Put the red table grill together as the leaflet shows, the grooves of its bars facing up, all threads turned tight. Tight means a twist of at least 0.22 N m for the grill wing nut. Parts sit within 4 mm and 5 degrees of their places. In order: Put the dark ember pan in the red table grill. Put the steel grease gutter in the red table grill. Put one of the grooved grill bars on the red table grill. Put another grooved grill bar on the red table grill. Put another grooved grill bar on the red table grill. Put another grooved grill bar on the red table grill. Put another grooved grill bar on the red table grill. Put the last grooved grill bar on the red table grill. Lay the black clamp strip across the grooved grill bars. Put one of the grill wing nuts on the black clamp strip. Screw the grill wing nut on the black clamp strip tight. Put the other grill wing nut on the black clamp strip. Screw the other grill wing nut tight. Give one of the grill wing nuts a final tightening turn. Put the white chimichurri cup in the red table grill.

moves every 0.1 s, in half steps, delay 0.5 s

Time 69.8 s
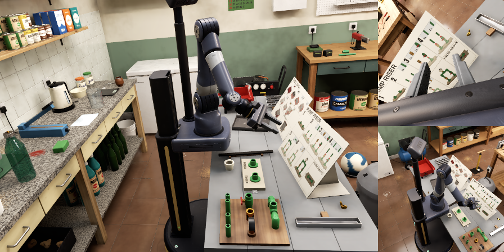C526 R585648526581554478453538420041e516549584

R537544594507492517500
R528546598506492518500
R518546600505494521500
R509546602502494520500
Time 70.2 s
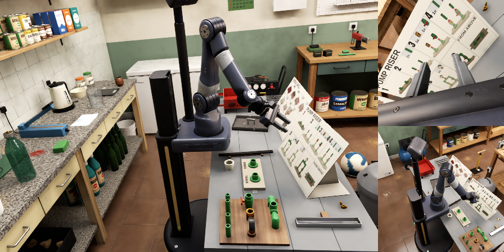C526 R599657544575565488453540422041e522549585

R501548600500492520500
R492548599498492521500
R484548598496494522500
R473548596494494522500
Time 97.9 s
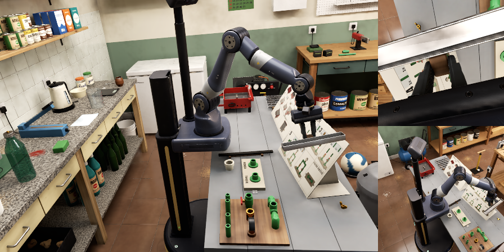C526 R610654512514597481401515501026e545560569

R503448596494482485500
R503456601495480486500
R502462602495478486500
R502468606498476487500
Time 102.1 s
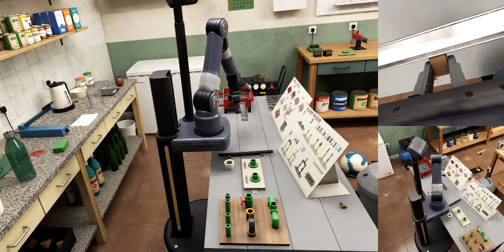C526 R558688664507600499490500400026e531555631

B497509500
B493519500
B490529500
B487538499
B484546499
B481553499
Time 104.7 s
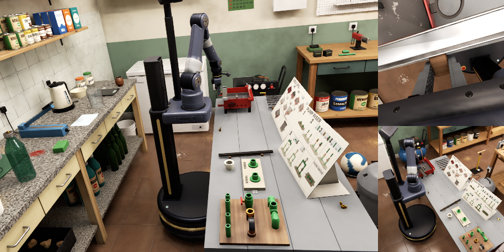C526 R538688752507600499490500401026e511555720

R529498548
R544498569
R552498583
R546498575
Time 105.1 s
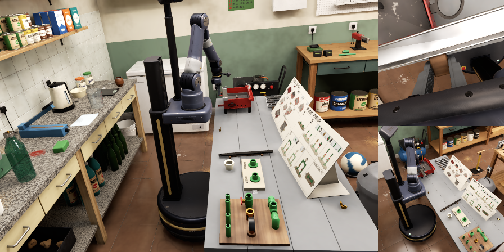C526 R538688752507600499490500401026e511555720

R535498556
R518496529
hold
R500498500
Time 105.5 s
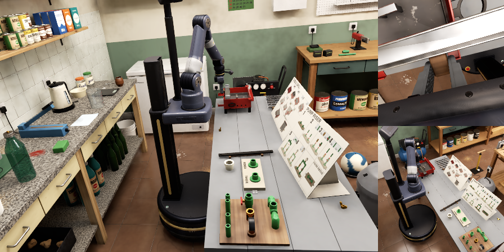C526 R546688764506600499490500401026e515558725

R499498498
R497498500
R482502506
R464508516
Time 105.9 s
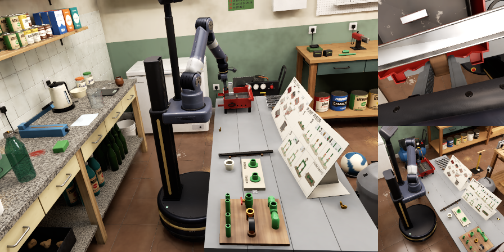C526 R552688774506600499490500401026e519563732

R452510522
R444512525
R443514526502500499500
R445516527
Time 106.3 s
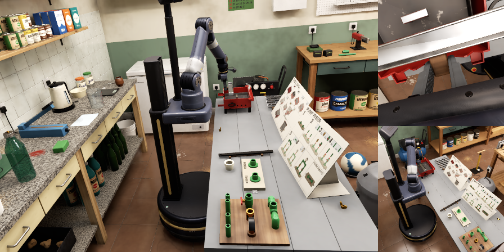C526 R552688775507600499489500401026e519563732

R460520519
R477526509
R491532501
R499536498
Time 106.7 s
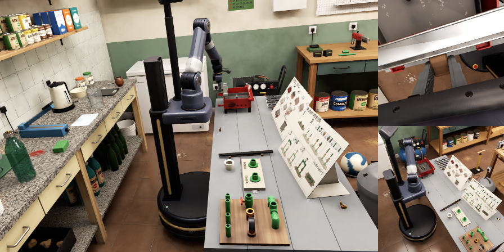C526 R541692780507600499489500401026e515564736

R503534498
R503532498
R500528497
R499524498
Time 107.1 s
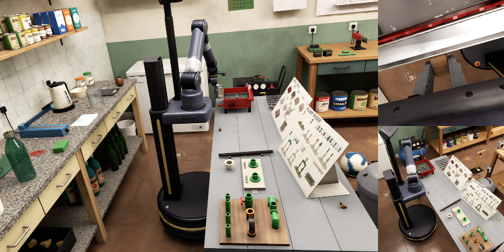C526 R533697784507600500489500401026e511567741

R500520500
R500516497
R500508497
hold
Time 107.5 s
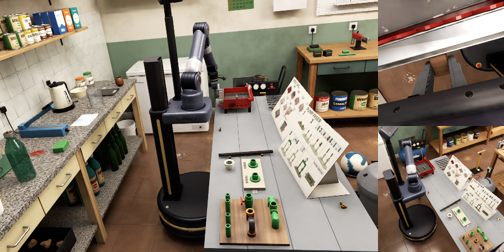C526 R534705784507600500489500401026e514572746

hold
hold
R499498498500500500512
hold
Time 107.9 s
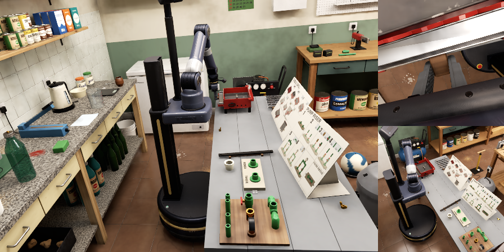C526 R534710784507600500489500401026e515575749

hold
hold
hold
hold
R500492497
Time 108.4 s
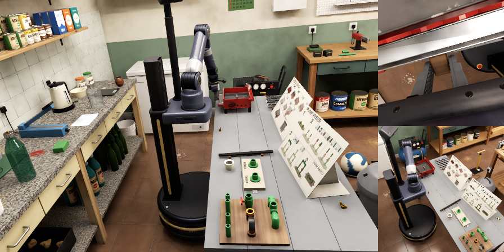C526 R534710784507600500489500401032e515575750

R500484497
R500474500
R500464500
R503456498
R511452495500500497500
R533456488500502493500
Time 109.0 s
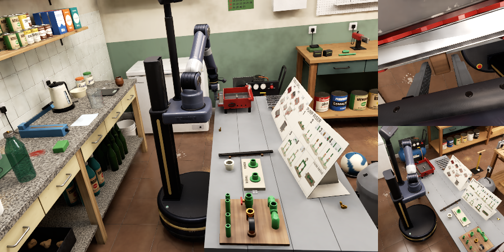C526 R534709784507600500489500401038e515575749

R559464483497502490500
R585472474497502485500
R601480469497502482491
R609486466499502481500
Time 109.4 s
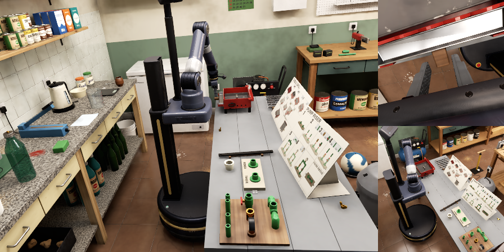C526 R534701784507600500489501401038e513570745

R609490466498502480500
R609494466498502480500
R609498466498502480500
R609502464498502480500
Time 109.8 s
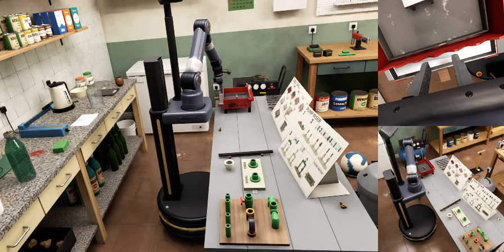C526 R549694779516599498488500401038e515566739

R608504465498502480500
R608506465497504478500
R608508465497504478500
R606510466498502480500
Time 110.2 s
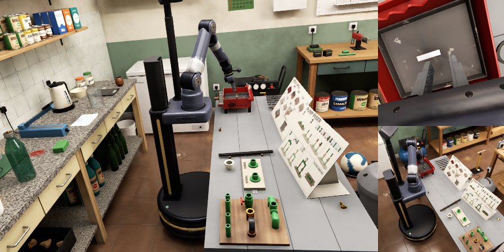C526 R572692772530595496486500401029e523567735

R605514464496502481500
R605516464496502481500
R605520464498502480500
R602524464498502480500
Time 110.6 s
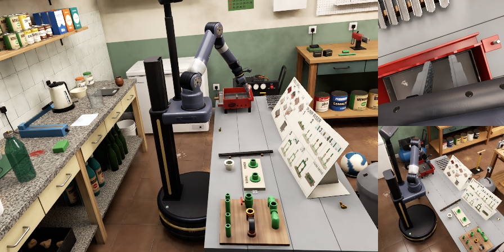C526 R596693765543590493484500401029e533572733

R600528465497502478500
R600532465497502478500
R594534467496502481500
R577530470498502484500
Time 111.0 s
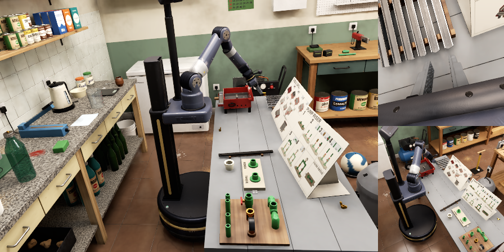C526 R620696757555583490482500402029e544580732

R555524478499500488500
R529512489500500493500
R508504497
hold
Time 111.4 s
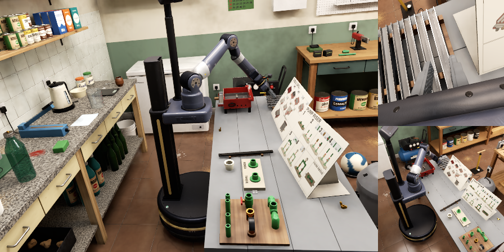C526 R642703749567573486480500402029e556592730

hold
hold
hold
hold
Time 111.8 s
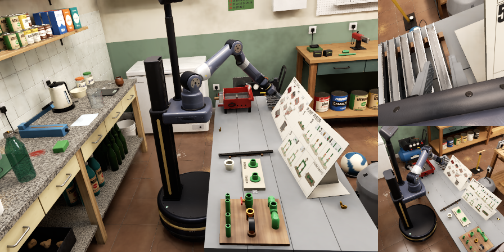C526 R652707745571569485479500402029e563601729

R494498499
hold
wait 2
R493508507502494499500
R489522515502490499500
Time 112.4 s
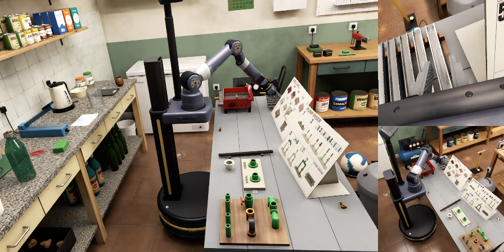C526 R652707746571568485480500402029e563602729

R491534511502492499500
R496538505
R500538500
R502534499
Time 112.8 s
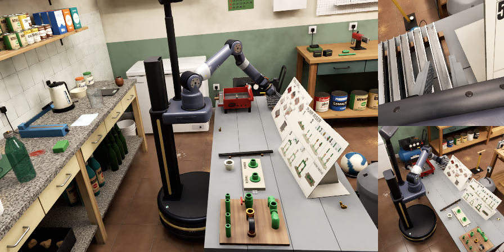C526 R652707746572568486480500402029e562601729

R500528497
R499520498
R499510498
hold
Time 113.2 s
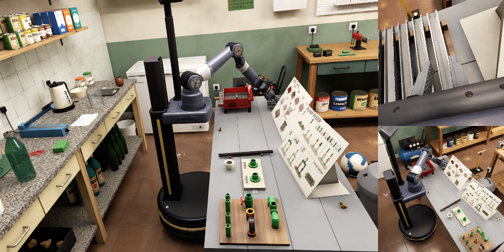C526 R650715748573568490485501401029e564606730

hold
R497498500500498500471
hold
hold
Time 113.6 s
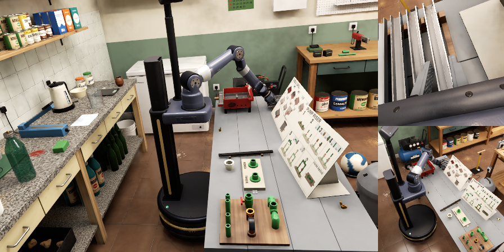C526 R651721748573568490485501401029e566611731

hold
hold
hold
R498490501
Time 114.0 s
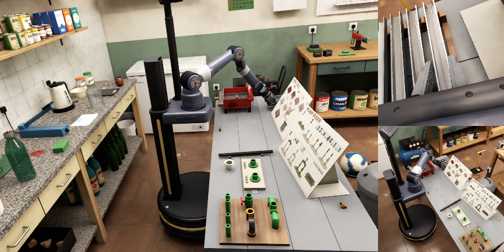C526 R651721748573568490485501401024e566612731

R498480501
R499462498
R496450498
R487438499
R477430502
R459422505
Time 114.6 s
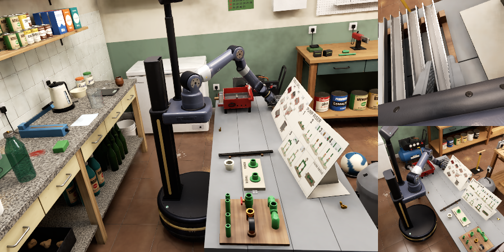C526 R651720748572568490486501401024e566611731

R442420505
R429420504
R422424504
R416432506500498500500
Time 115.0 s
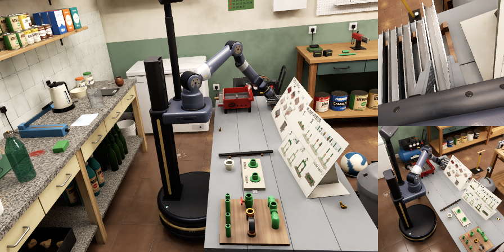C526 R649710748573568490486501401024e563603730

R411438507
R404446507
R400456508
R397466507497500500500
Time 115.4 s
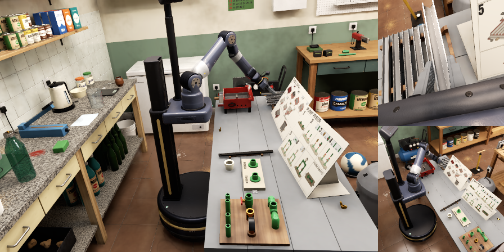C526 R636693750573568491486501401024e553587729

R395476508497498500500
R395490508
R395500508
R395514508
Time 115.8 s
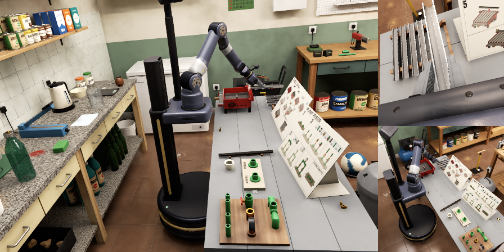C526 R617681752573568491487502401024e539572727

R397528507500498500500
R404542507
R411550507
R429546504
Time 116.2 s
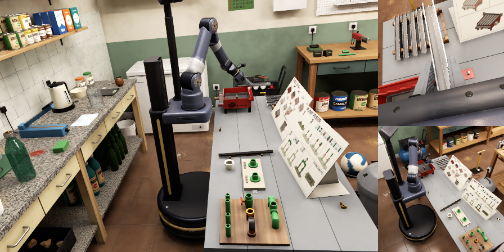C526 R594677754573568491488500401024e525564728

R450536502
R474520499
R492506499500498500500
hold
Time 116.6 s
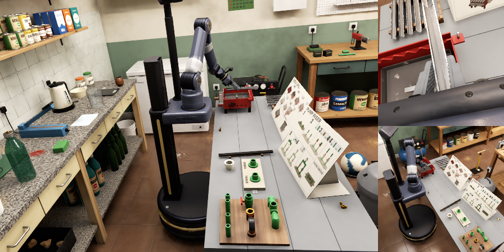C526 R573684756573568492489501401024e516564734

hold
hold
hold
hold
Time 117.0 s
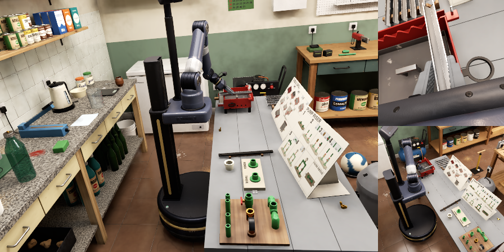C526 R564691757573568492489500401024e513568743

R502498499
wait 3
R500508497500500497500
R502520496
R502528496
R502530496502500499500
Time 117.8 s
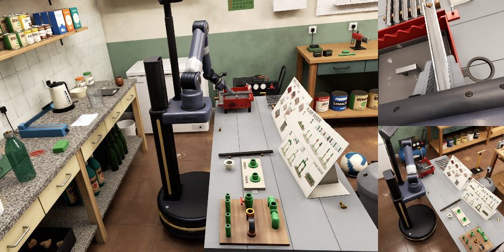C526 R564691757573568493490500401024e513568743

R500528497
R499522498
R499510498
hold
hold
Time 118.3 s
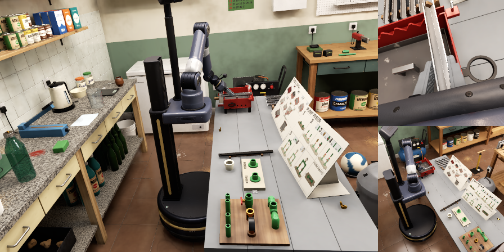C526 R564695757573568493490501401024e515572746

R500500497500500500510
R500500497500500500505
hold
R499498498
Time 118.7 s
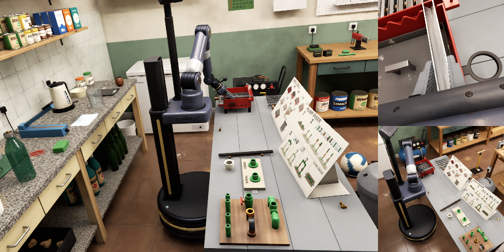C526 R564700757574567493490501401024e516576750

hold
hold
hold
R499492498
